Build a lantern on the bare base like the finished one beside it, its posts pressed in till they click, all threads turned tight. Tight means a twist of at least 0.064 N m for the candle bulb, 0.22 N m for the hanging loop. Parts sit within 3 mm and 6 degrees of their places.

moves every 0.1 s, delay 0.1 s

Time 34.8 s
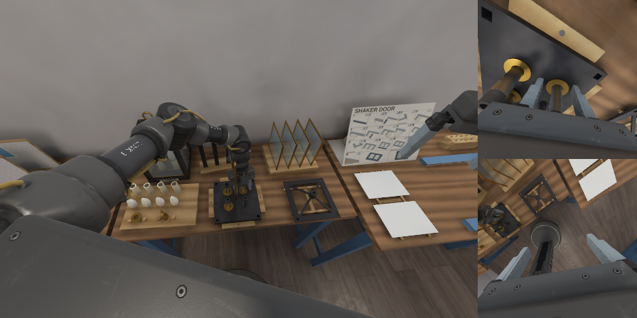C552 R597571306500600500597500475110e628491252 L504685351509597478593500537054e453579345 E514552

L495449507500496500500
L482446504500493500500
L466453496499491500500
L452465489499489500500
L444475483499488500500e432481497
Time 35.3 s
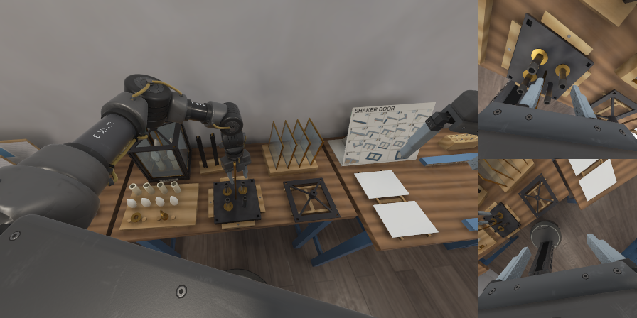C552 R597571306500600500597500475110e628491252 L494661352511597479588500547054e432563349 E514552

L440483479500487500500
L440487478500486500500
L441492478499486500500
L440495478499486500500
L440500477499485500500
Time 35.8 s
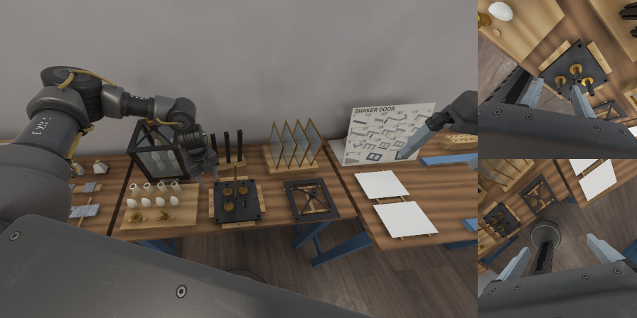C552 R597571306500600500597500475110e628491252 L467654343516597482576499565054e403559343 E514552

L440504477499485500500
L441509477499485500500e444502459
L442513478500485500500e449501456
L443517478500485501500
L443520479500486501500
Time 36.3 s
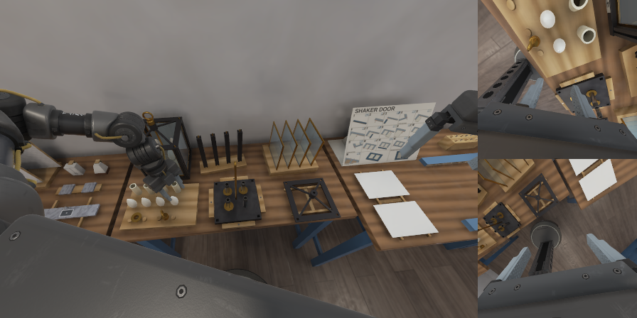C552 R597571306500600500597500475110e628491252 L433658330521597488553499585054e366560318 E514552

L443521480500487500500
L443521482500488500500
L443520484500489500500
L446518489500491500500
L454518495500493500500
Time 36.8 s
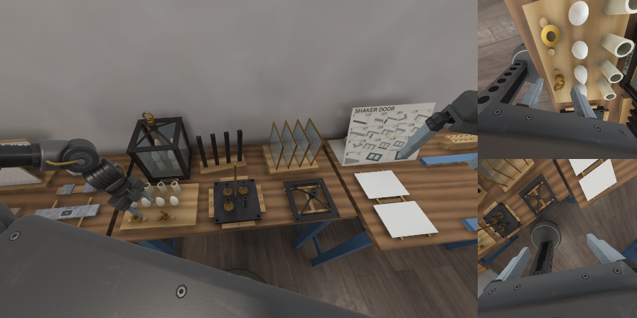C552 R597571306500600500597500475110e628491252 L403669321523597492533500594054e351560295 E514552

L466519499500495500500
L481522500
L494522501
L501514501
hold
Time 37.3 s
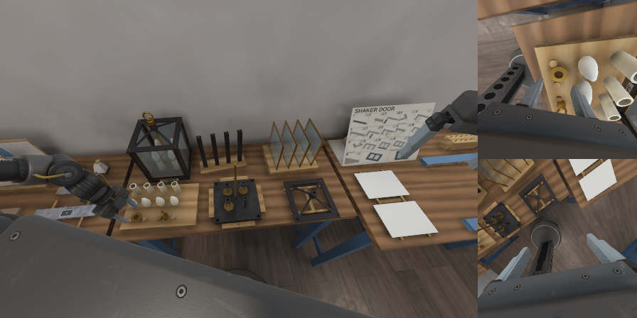C552 R597571306500600500597500475110e628491252 L391679320524597493527500596054e351563295 E514552

hold
hold
hold
L499514500
L499527500
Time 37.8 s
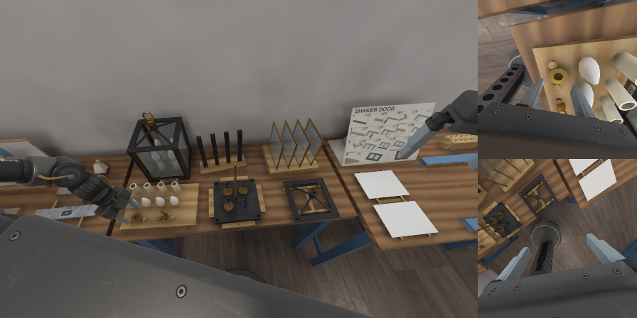C552 R597571306500600500597500475110e628491252 L391680320524597494527500596054e352564296 E514552

L500524499
L500512500
hold
hold
L500500499500500500483
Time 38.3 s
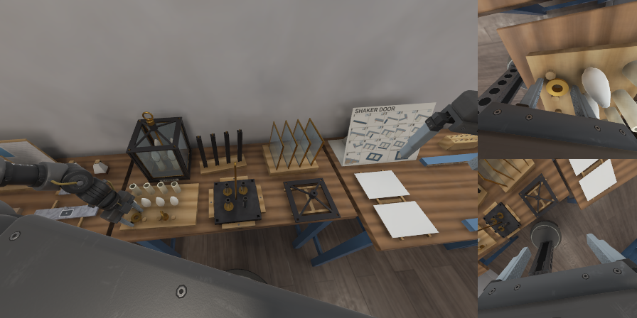C552 R597571306500600500597500475110e628491252 L391688320524597493527500596054e354567299 E514552

L500500500
hold
hold
hold
hold
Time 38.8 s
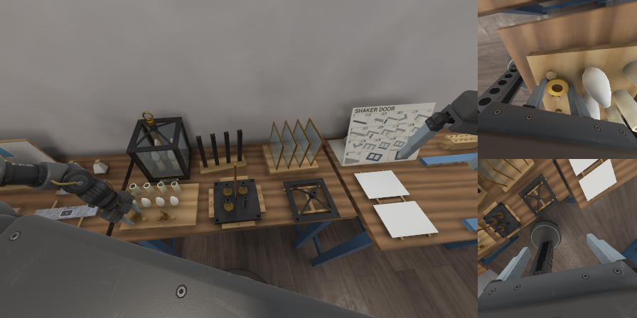C552 R597571306500600500597500475110e628491252 L391688320524597493527500596041e354567299 E514552

L500500500500500500496
hold
hold
L500491500
L504481500500501500500
L519470500500507500500
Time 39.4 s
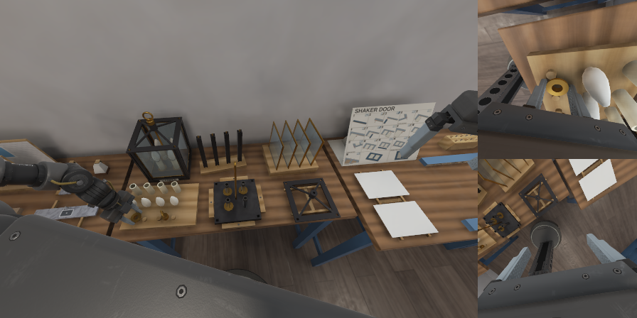C552 R597571306500600500597500475110e628491252 L391686320524597493528500596041e353565297 E514552

L537463501500515500500
L549461502500522500500
L555463502500527500500
L557464502499531500500
L556464502499533500500e533493549
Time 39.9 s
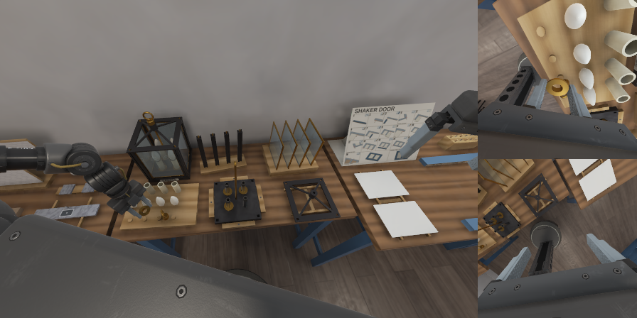C552 R597571306500600500597500475110e628491252 L412667321520597486559499581041e358563307 E514552

L556464501500535500500
L554465500500536500500
L554466500499537500500
L552467501499537500500
L552469502500537500500e568475545
